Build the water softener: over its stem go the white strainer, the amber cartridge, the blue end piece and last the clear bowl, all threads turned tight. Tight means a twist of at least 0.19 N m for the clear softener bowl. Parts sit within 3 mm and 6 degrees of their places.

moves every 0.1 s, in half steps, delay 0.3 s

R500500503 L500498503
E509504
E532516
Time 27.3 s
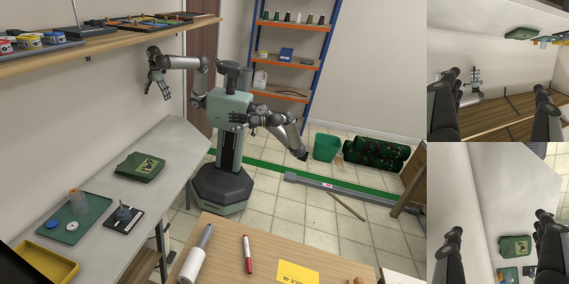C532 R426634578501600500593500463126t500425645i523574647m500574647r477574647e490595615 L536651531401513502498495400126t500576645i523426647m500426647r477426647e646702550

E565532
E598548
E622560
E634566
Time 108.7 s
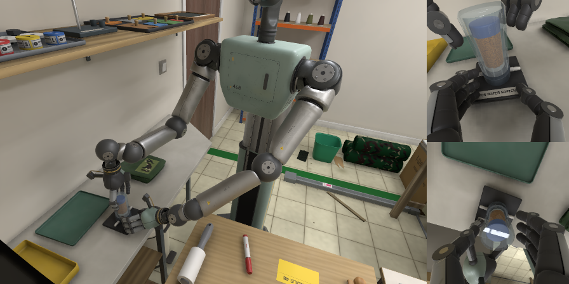C532 R418676410500600500474500597067t500457645i523540647m500542647r477541646e468634480 L431697405417547530544522587065t500542645i523459646m500459646r477459646e553622401

R502498501500396500500
R502498501500394500500
R502500501498394499500
R502498501499394497500 Lr500497501
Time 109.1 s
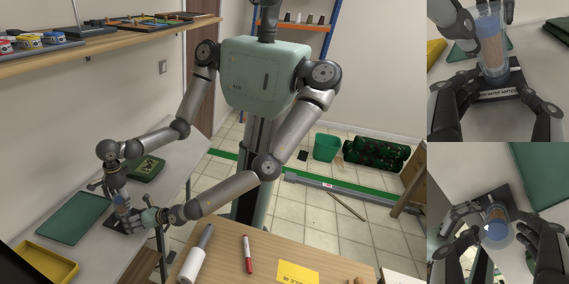C532 R418676410499600500412499548066t500457645i523540647m500541647r477541646e472635480 L431697405417547530544522587066t500543645i523459646m500459646r477459646e553622401

R502498501500394500500
R502498501500394500500
R502498501500396500500
R502498501498396499500
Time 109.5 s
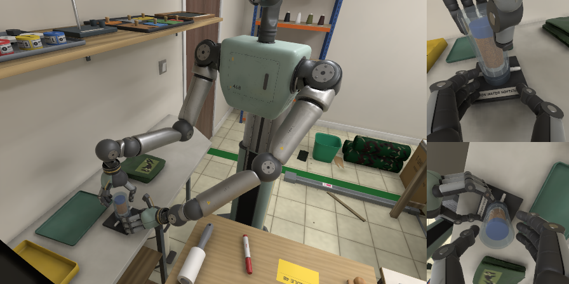C532 R418676410499600500408499460066t500457645i523540647m500541647r477541646e476636478 L431697405417547530544522587066t500543645i523459646m500459646r477459647e553622401

R502498501499396497500
R502498501501394498500 Lt500501501r500498500
R502498501500394500500
R502498501500394500500
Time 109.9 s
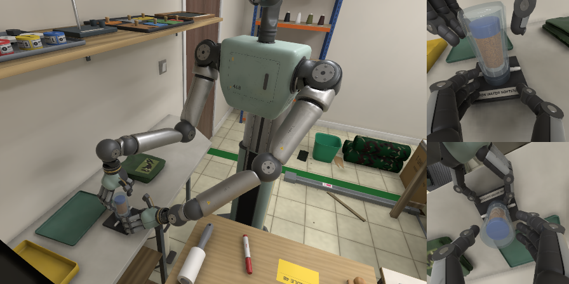C532 R418676410500600500455500411066t500457645i523540647m500541647r477541646e478636476 L431697405417547530544522587066t500543645i523459646m500459646r477459647e553622401

R502498501500396500500
R502498501498396499500
R502498501499394497500
R502498501500394500500e490480472 Lr500499500
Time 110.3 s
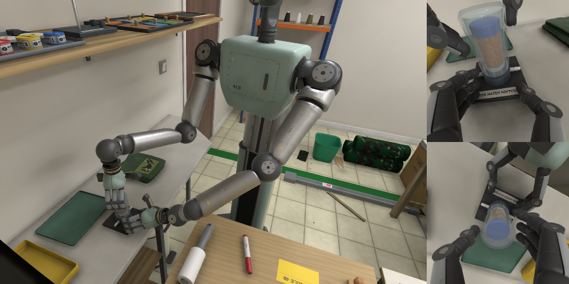C532 R418676410499600500533501406066t500457645i523540647m500541647r477541646e479634472 L431697405417547531545522587066t500543645i523459646m500459646r477459647e553622401

R502498501500394500500
R503498499500396500500
R502498501500394500500e490490486 Lt500501499
R502498501500396500500e494496494
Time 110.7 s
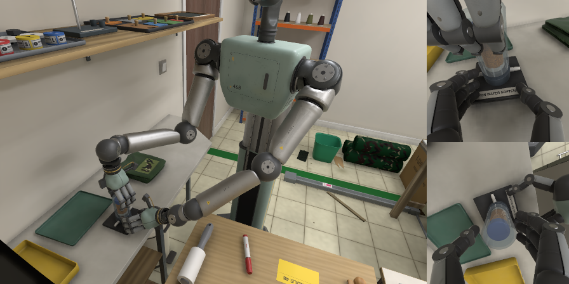C532 R418676410500600500591500459066t500457645i523540647m500541647r477541646e479631467 L431697405417547531545522587066t500543646i523459646m500459646r477459647e553622401

R501498503500394500500e492498497
R501498503500394500500e494498500
R502498501500398500500e494498500 Lt500501500
R502498501500414500500
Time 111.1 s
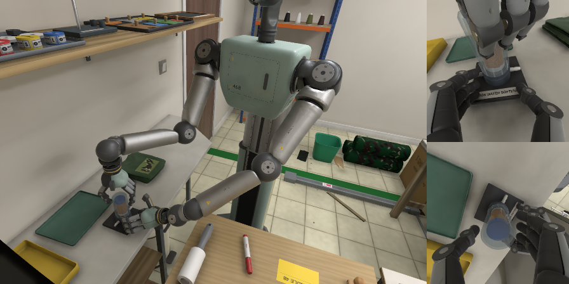C532 R418676410499600500593501537066t500457645i523540647m500541647r477541646e479630464 L431697405417547531544522587066t500543645i523459646m500459646r477459647e553622401

R502496501500434500500e493494496
R502496501500462500500
hold
R502498501500498500500 Lr500500501
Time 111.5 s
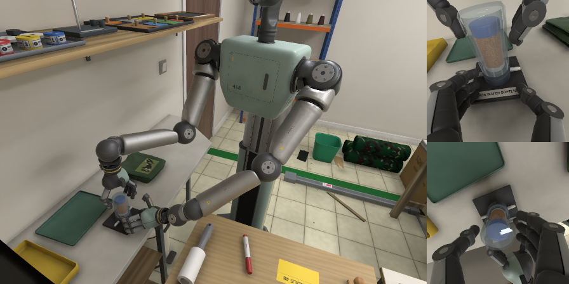C532 R418676410499600500551500586066t500457645i523540647m500541647r477541646e479629464 L431697405417547530544522587066t500543645i523459646m500459646r477459646e553622401

hold
Rt500502500i500498500m500498500r500498500
Rt500505500i500495500m500495500r500495500
hold
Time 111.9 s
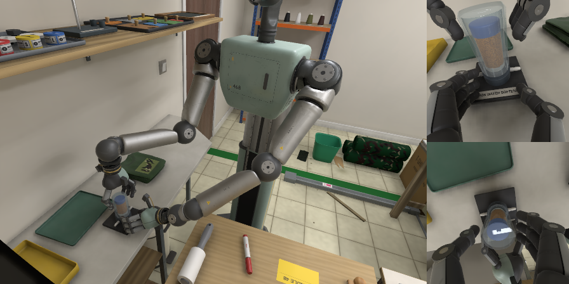C532 R418676410499600500546500589066t500457645i523540647m500541647r477541646e478629463 L431697405417547530544522587066t500543645i523459646m500459646r477459647e553622401

Rt500505500i500495500m500495500r500495500
R501498503500502500500t500505500i500495500m500495500r500495500 Lr500500499
Rt500505500i500495500m500495500r500495500
Rt500505500i500495500m500495500r500495500
Rt500499500i500495500m500500499r500495500
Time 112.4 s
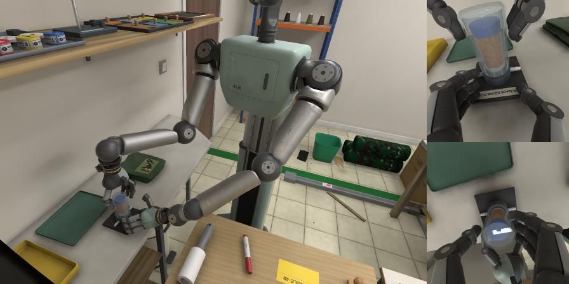C532 R418676410499600500546500589057t500462645i523535647m500536647r477536646e478629463 L431697405417547530544522587066t500543645i523459646m500459646r477459647e553622401

Rt500499500i500495500r500495500 Lt500500501
Ri500495500r500495500 Lr500500501
R502498501500504500500i500495500r500495500
R502498501500526500500i500495500r500495500
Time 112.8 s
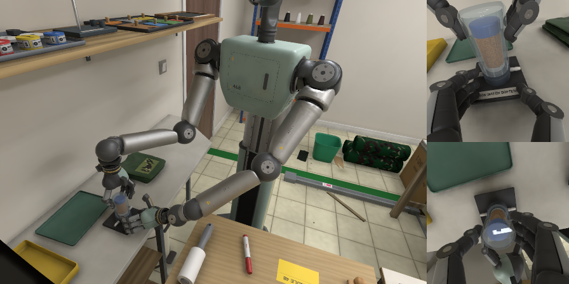C532 R418676410500600500547500588054t500464645i523530647m500535647r477530646e479629463 L431697405417547531545522587066t500543645i523459646m500459646r477459646e553622401

R502500501500552500500i500495500r500501500
R502500501500580500500t500501500i500499500r500499500 Lr500501500
R502498501499600502500t500507499i500498499m500497500r500497499
R503498499499606502500t500513497i500495498m500494499r500493498
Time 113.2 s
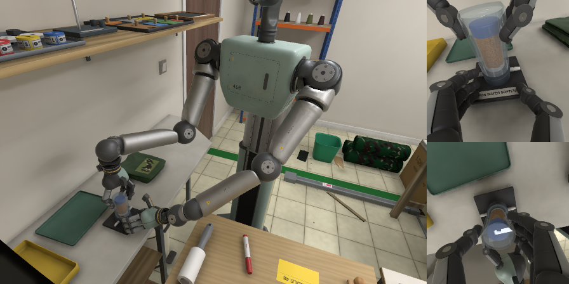C532 R418676410500600500558500581054t500463645i523524647m500535646r477527647e479630465 L431697405417547531545522587066t500543645i523459646m500459646r477459647e553622401

R503498499500608500500t500516497i500493498m500492500r500491498 Lt500500499
R501498498500610500500i500492498m500492499
R501498498499608502500t500515497i500491498m500491499r500490498
R500498500501608503500t500514497
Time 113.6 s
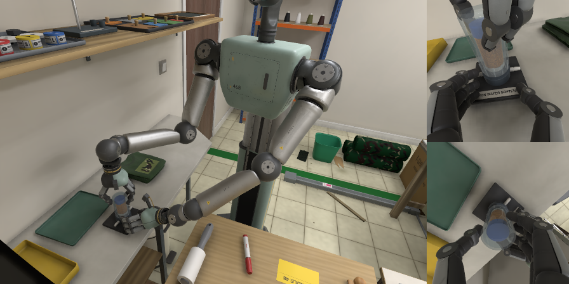C532 R418676410500600500598500520051t500466645i523523646m500535646r477527646e479633470 L431697405417547531545522587066t500543645i523459646m500459646r477459647e553622401

R501498498502608501500
R498498499499608502500
R498498499499610502500
R498498499499610502500 Lr500502500
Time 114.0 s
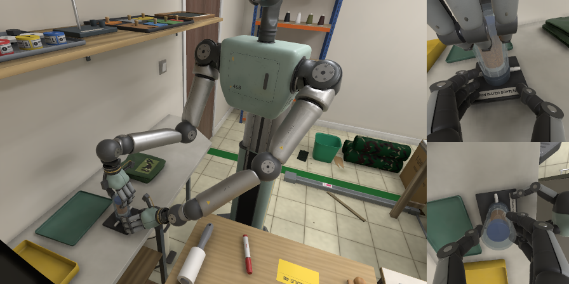C532 R419676410500600501582500442050t500467645i523523647m500534646r477526646e479635474 L431697405417547530544522587066t500542645i523459646m500459646r477459647e553622401

R496498501501608503500
R496498501501608503500
R496498501502608501500
R495498503500608500500
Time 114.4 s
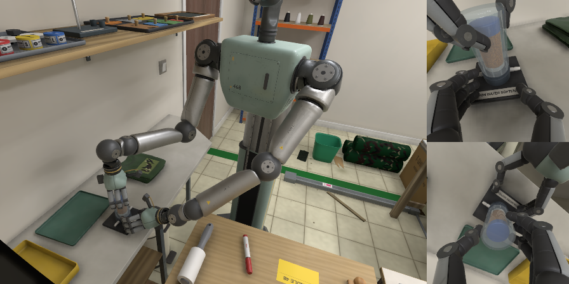C532 R419676410500600500513500401050t500466645i523523647m500534646r477526646e477636477 L431697405417547530544522587066t500542645i523459646m500459646r477459647e553622401

R497498503501610503500 Lt500500501
R496498505501610503500t500516496i500493498m500493499r500493498
R496498505502610501500 Lt500500501
R496498505502608501500 Lr500502500
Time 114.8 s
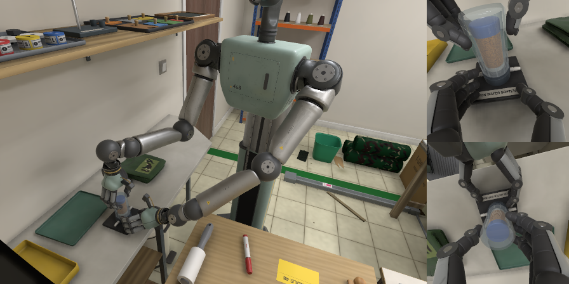C532 R419676410500600500429500430050t500465645i523522646m500533646r477525646e474636479 L431697405417547531544522587066t500543645i523459646m500459646r477459647e553622401

R498498506502608501500
R498498506500610500500
R498498506500608500500
R498498506502608501500
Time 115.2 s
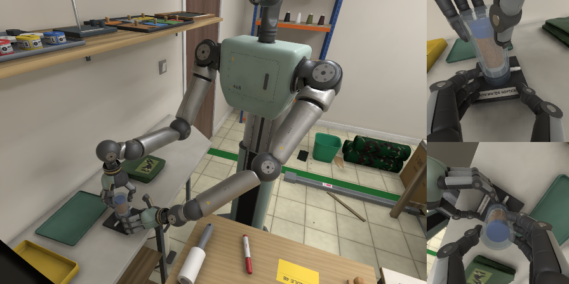C532 R419676409499600500400499495050t500465645i523522646m500533646r477525646e470635480 L431697405417547531545522587066t500543645i523459646m500459646r477459647e553622401

R498498506502610501500
R500498506502610501500 Lt500500499
R501498504500608500500
R501498504500608500500
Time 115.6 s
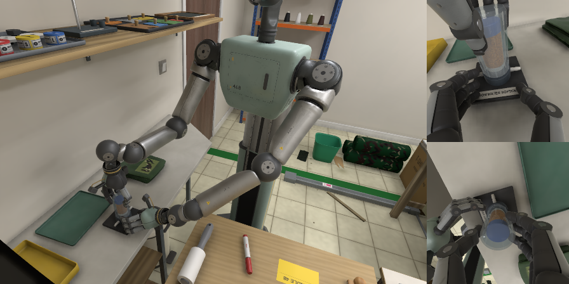C532 R418677410499600500428500570050t500465645i523522646m500533646r477525646e466632479 L431697405417547531545522587066t500543645i523459646m500459646r477459647e553622401

R501498504502608501500e489488488
R501498503502610501500e497494491
R501498503500604500500e501498492
R499498502500590500500e503498492 Lr500501500
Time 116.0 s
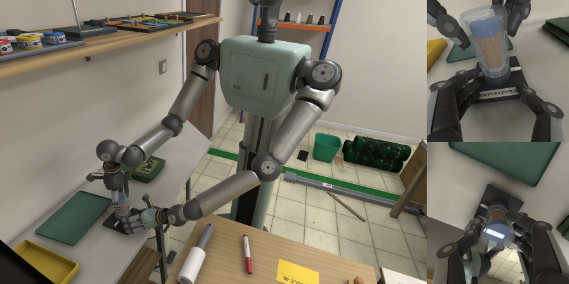C532 R418677410499600500502500600050t500465645i523522646m500533646r477525646e462630478 L431697405417547530544522587066t500543645i523459646m500459646r477459646e553622401

R499498502500568500500
R499498502500538500500
hold
hold
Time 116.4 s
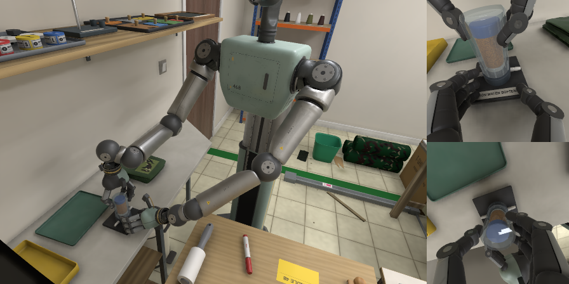C532 R418677410500600500568500573050t500466645i523522646m500534646r477526646e462629478 L431697405417547530544522587066t500543644i523459646m500459646r477459646e553622401

Rt500511498i500494499m500494499r500494499 Lt500500501r500502501
R499498502500500500500t500504500i500498500m500498500r500498500
Rt500499500i500501500m500501500r500501500
hold
Rt500499500m500501500r500501500
R502498501500494500500t500499500i500501500
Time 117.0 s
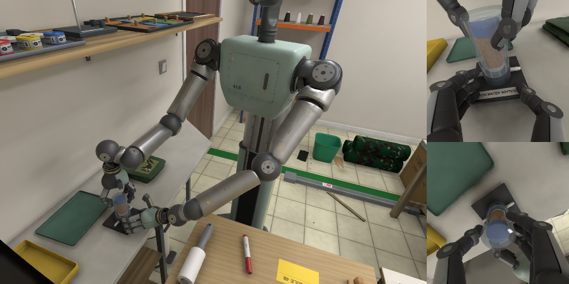C532 R418677410500600500576500565053t500465645i523524647m500535646r477528647e462629478 L431697405417547530544522587066t500543645i523459646m500459646r477459647e553622401

R502498501500474500500t500497500i500503500m500503500r500503500 Lr500501500
R502498501500448500500t500493500i500509500m500507500r500509500
R501498503500420500500t500492500i500515499m500508500r500515499 Lr500501499
R504498501500402500500t500494500i500514500r500511500
R504498499498394499500t500498500i500509500m500502500r500506500
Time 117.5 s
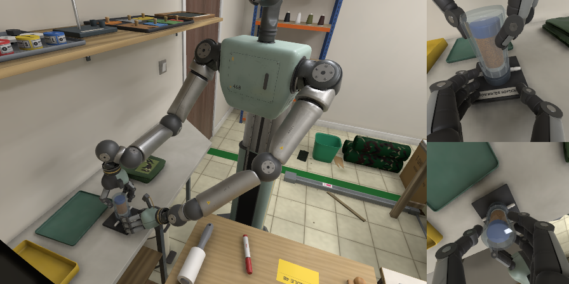C532 R418677410500600500561500579058t500462645i523527647m500538646r477531647e463630478 L431697405417547530544522587066t500543645i523459646m500459646r477459647e553622401

R502498501498394499500m500499500r500501500
R502498501498392499500m500498500 Lt500500499
R504498501500394500500m500498500
R502498501500394500500
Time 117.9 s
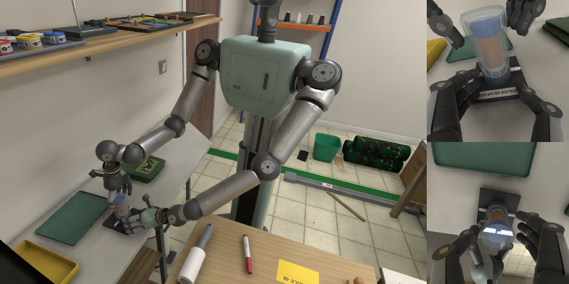C532 R418677410500600500488500599068t500457645i523540647m500543646r477542647e467633480 L431697405417547531545522587066t500542645i523459646m500459646r477459646e553622401

R502498501498394499500m500499500
R502500501498394499500
R502498501500394500500
R504498501500394500500 Lr500502501
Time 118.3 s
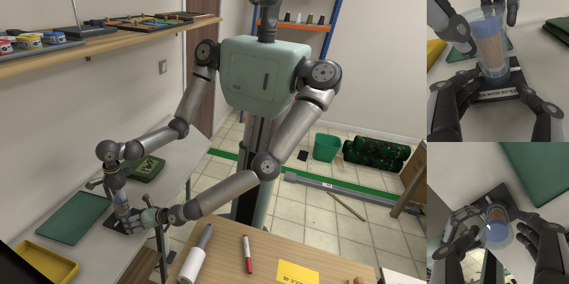C532 R418677410500600500419500559067t500457645i523541647m500542646r477541646e471635480 L431697405417547531544522587066t500543644i523459646m500459646r477459646e553622401

R504498501500394500500 Lt500500501
R502498501499394497500
R502498501499394497500
R502498501500394500500
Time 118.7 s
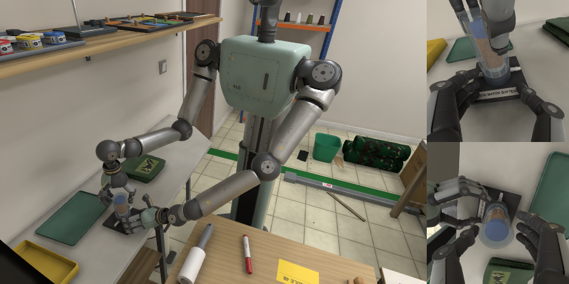C532 R418677410499600500402499482066t500457645i523541647m500541646r477541646e475636479 L431697405417547530544522587066t500543645i523459646m500459646r477459646e553622401

R502498501500394500500
R500498500498394499500
R503498499498394499500
R502498501500394500500
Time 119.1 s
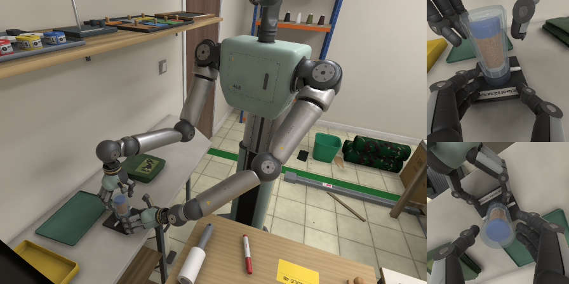C532 R418677410500600500444500417066t500457645i523541647m500541646r477541646e477636477 L431697405417547531544522587066t500542645i523459646m500459646r477459647e553622401

R502498501500394500500
R502498501501394498500
R502498501501394498500
R502498501500394500500e494484473
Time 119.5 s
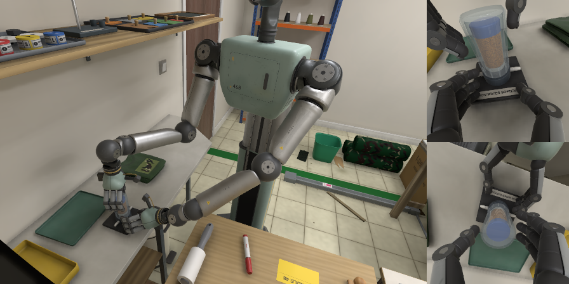C532 R418677410499600500522500402066t500457645i523541647m500541646r477541646e479635474 L431697405417547531544522587066t500542645i523459646m500459646r477459647e553622401

R503498499498394499500 Lt500500499
R502498501500392500500
R502498501500394500500
R502498501500394500500
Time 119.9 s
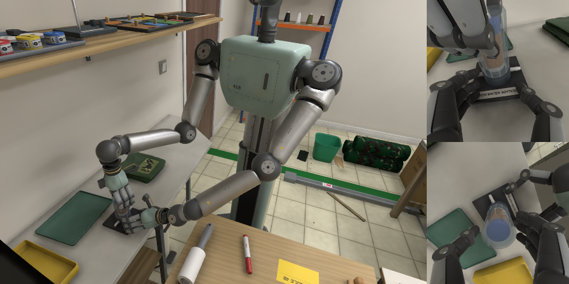C532 R418677410500600500586500449066t500457645i523541647m500541646r477541646e479632468 L431697405417547531544522587066t500542645i523459646m500459646r477459647e553622401

R502498501500394500500e492492491
R502498501501394498500e495498503
R501498503501396498500e495500503
R501496503498412499500 Lr500501499
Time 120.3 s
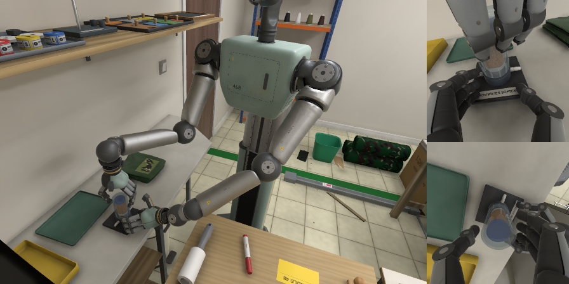C532 R418677410499600500596501527066t500457645i523541647m500541646r477541646e478630465 L431697405417547530544522587066t500542644i523459646m500459646r477459647e553622401

R502496501498432499500e496498501
R503498499500464500500 Lt500500501
hold
R503498503499498502500 Lr500502500
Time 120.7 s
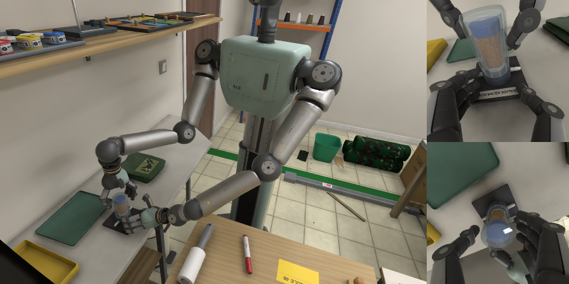C532 R418677410500600500559500581066t500457645i523541647m500541646r477541646e478630464 L431697405417547530544522587065t500542644i523459646m500459646r477459646e553622401

hold
R502498501500500500500 Lt500501500
Lr500502500
Lr500502501
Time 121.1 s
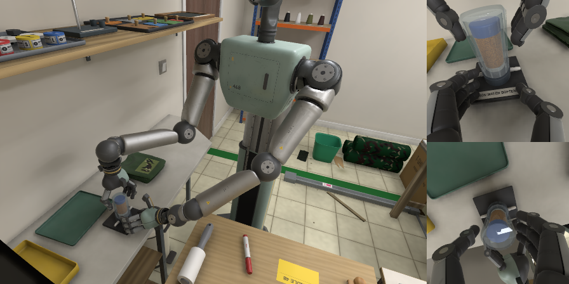C532 R418677410499600500555500584066t500457645i523541647m500541646r477541646e478630465 L431697405417547531545522587065t500542645i523459646m500459646r477459646e553622401

Rt500502500i500498500m500498500r500498500
Rt500505500i500495500m500495500r500495500 Lt500501500
Rm500495500
Rt500505500i500495500m500495500r500495500
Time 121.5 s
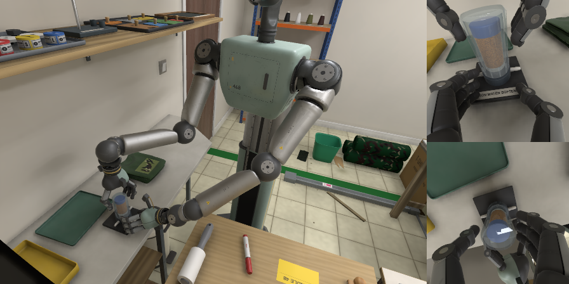C532 R418677410500600500555500584066t500457645i523541647m500541646r477541646e478630465 L431697405417547531544522587065t500542645i523459646m500459646r477459646e553622401

Rt500505500i500495500m500495500r500495500
Rt500505500i500495500m500495500r500495500
Rt500505500i500495500m500499500r500495500 Lt500502500
Rt500500501i500495500r500495500
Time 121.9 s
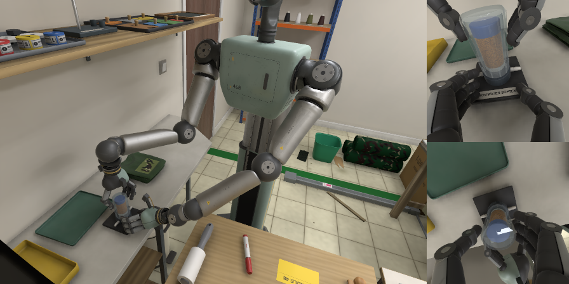C532 R418677410500600500555500584055t500463645i523535647m500536647r477535646e478630465 L431697405417547530544522587065t500542645i523459646m500459646r477459647e553622401

Rt500499500i500495500r500495500
Ri500495500r500495500
R504498501500504500500i500495500r500495500 Lr500501500
R504498501500526500500i500495500r500495500
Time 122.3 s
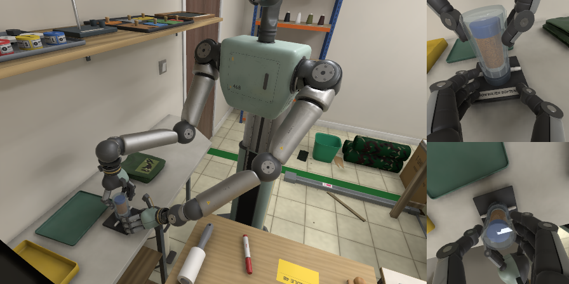C532 R418677410500600500555500584054t500464645i523529647m500536647r477530647e478630465 L431697405417547530544522587066t500543645i523459646m500459646r477460647e553622401

R502498501500552500500i500495500r500501500
R502498501500578500500t500504499i500498499m500498499r500498499
R502498501500598500500t500510498i500496498m500495499r500495498
R500498500501604503500t500515497i500494498m500493499r500491498
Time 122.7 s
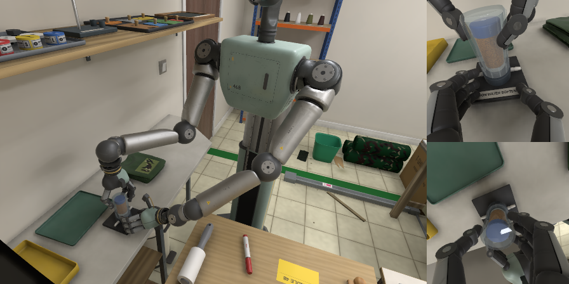C532 R418677410500600500570500571055t500463645i523524647m500536647r477527647e479631466 L431697405417547530544522587066t500543645i523459646m500459646r477460647e553622401

R502498501501606503500t500515497i500493498m500492499 Lr500501500
R502498501499604502500t500514497i500491498m500491499r500490498
R500498500500606500500t500514497 Lr500501500
R500498500500604500500 Lr500500501
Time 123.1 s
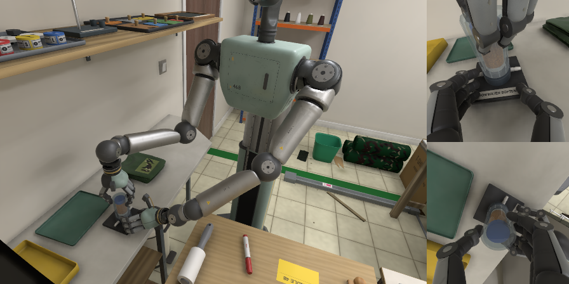C532 R418677410500600501600500502050t500466645i523524646m500534646r477527646e479634471 L431697405417547530544522587066t500543645i523459646m500459646r477459647e553622401

R500498500501606503500i500492498 Lr500501500
R498498499501606503500
R498498499499604502500
R497498501499604502500 Lr500501500
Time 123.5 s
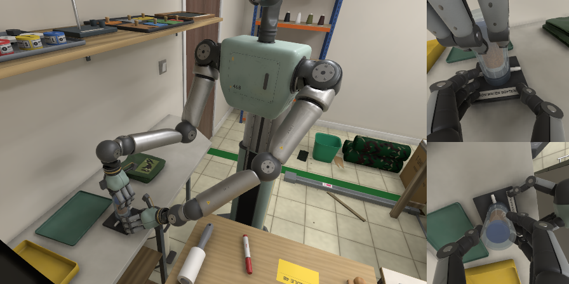C532 R419677410500600500571500430050t500466645i523523646m500534646r477526646e478635475 L431697405417547530544522587066t500543645i523459646m500459646r477459647e553622401

R497498501502606501500
R497498501502606501500
R497498501501606503500
R497498503501606503500 Lt500501500
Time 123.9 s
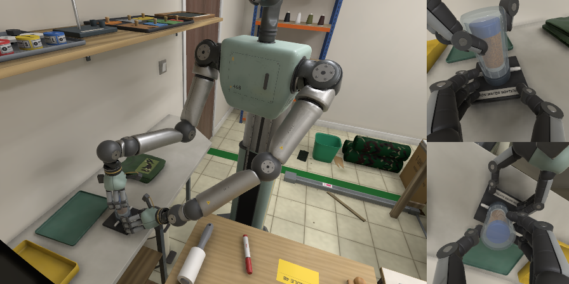C532 R419677410500600500500500400050t500466645i523523646m500534646r477526646e477636478 L431697405417547531544522587066t500543645i523459646m500459646r477459647e553622401

R497498503500604500500
R497498503500606500500
R496498505502606501500
R496498505502606501500
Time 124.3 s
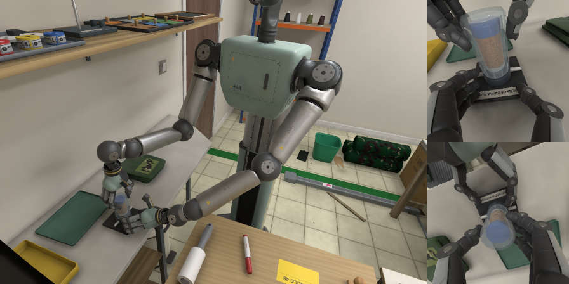C532 R419677410500600500428500430050t500466645i523523646m500534646r477526646e474636480 L431697405417547531544522587066t500543645i523459646m500459646r477459647e553622401

R498498506502606501500
R498498506502608501500t500516496r500493498
R498498506502606501500
R498498506500606500500
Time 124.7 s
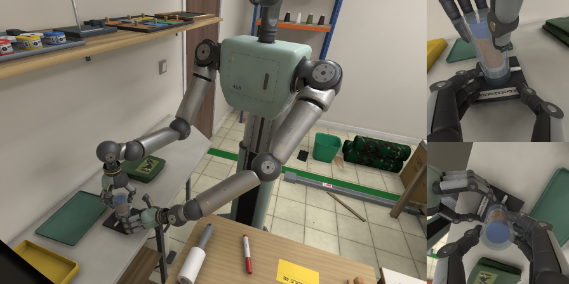C532 R419677410499600500400499504050t500466645i523522646m500533646r477525646e471635480 L431697405417547531544522587066t500543645i523459646m500459646r477459647e553622401

R498498506500606500500 Lt500500501
R501498504502606501500
R501498504502606501500
R501498504500606500500 Lr500500499
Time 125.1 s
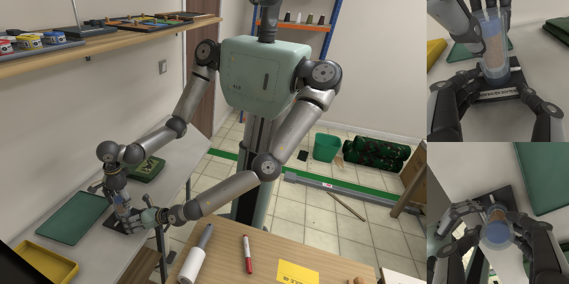C532 R418677410500600499433500574050t500465645i523522646m500533646r477525646e466633479 L431697405417547531544522587066t500543645i523459646m500459646r477459647e553622401

R501498504500606500500e489490488 Lr500500499
R499498502502606501500e497494491 Lt500500499r500501500
R499498502502602501500e501496492 Lr500500501
R501498503500588500500
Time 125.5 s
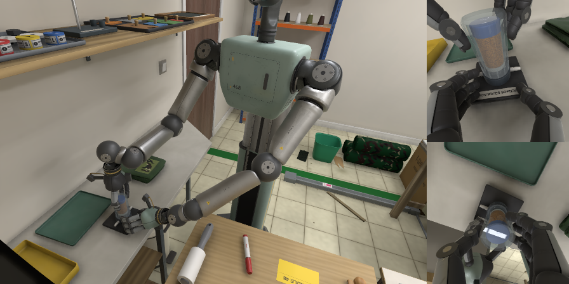C532 R418678410499600500507501600050t500465645i523522646m500533646r477525646e463630478 L431697405417547531545522587066t500543646i523459646m500459646r477459646e553622401

R499498502500566500500e504498495
R499498502500538500500 Lr500501500
R504498499500514500500t500515497i500497499r500489498
hold
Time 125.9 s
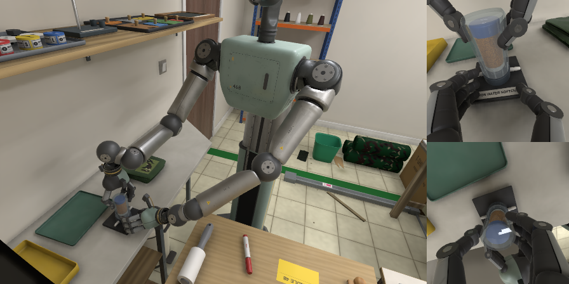C532 R418678410499600500565500576050t500466644i523520646m500534646r477528646e462630478 L431697405417547530544522587066t500542645i523459646m500459646r477459647e553622401

hold
Rt500507499i500499500m500496500r500493499
R504496499500502500500t500499500i500499500m500499500r500499500
Ri500501500m500501500r500501500
Rt500499500
Ri500502500m500501500r500501500 Lt500500501r500501501
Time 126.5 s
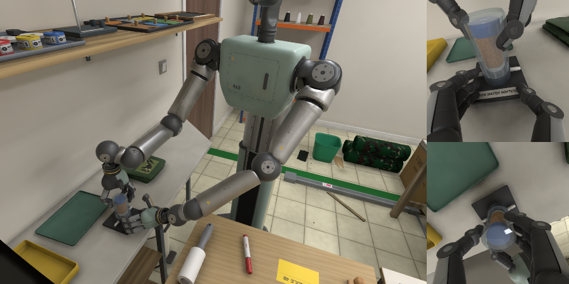C532 R418678410499600500569500572050t500466645i523519646m500534647r477529647e463630478 L431697405417547530544522587066t500542645i523459646m500459646r477459646e553622401

R505494497t500499500m500501500r500501500 L504500501
R504474499t500495500i500506500m500505500r500505500 L506484502
R504452499500498500500t500490500i500515500m500508500r500509500e486496510 L508466501
R506438502497492501500t500488500i500524499m500511500r500512500e500508519 L518454496
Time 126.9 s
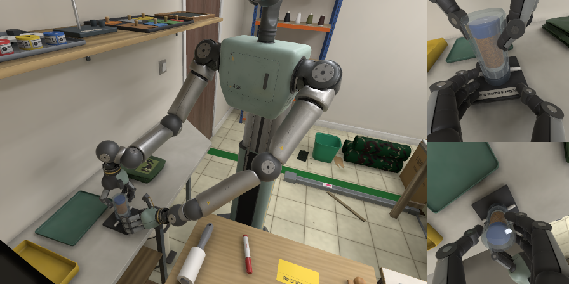C532 R418677410499600500570500571054t500464645i523521646m500536647r477531647e462630478 L431697405417547530544522587066t500543645i523459646m500459646r477459647e553622401

R508438507496488505500t500488500i500524500m500511500r500513500e521520520 L533452490r500500499
R506436513495484509500t500488500i500517500m500512500r500512500e537526516 L545452485t500500499
R510446527492478510500t500489500i500511500m500510500r500511500e542530525 L557448481
R513460542491472514500t500494500i500505500m500506500e538532538 L567448476r500499500
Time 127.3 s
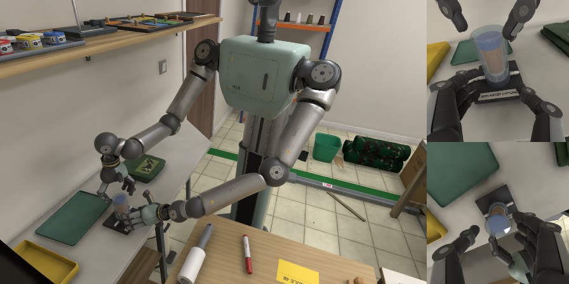C532 R418666411498600499567502575074t500454645i523543646m500546647r477542647e462632483 L434689404417547530544521587066t500543645i523459646m500459646r477460647e563624395

R515474549491468516500m500502500e536530552 L567448476
R517484552489468515500m500499500 L561454480
R516490554489468515500m500498500 L546466483
R517492556491468516500 L531478489
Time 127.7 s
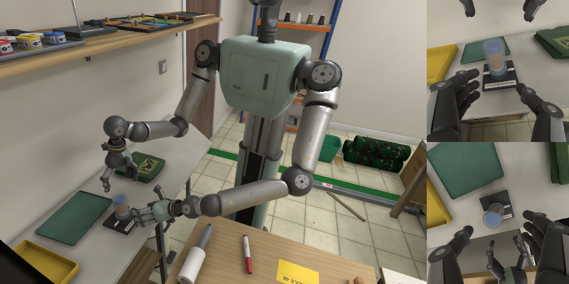C532 R421657418489599491550513586092t500445645i523552646m500555647r477552647e471639492 L448678399417547530544521587066t500542645i523459646m500459646r477459646e580625387

R517494558491468516500 L514488496
R515494556491472514500 L504496499
R515494549494480511500
R513494538497486508500
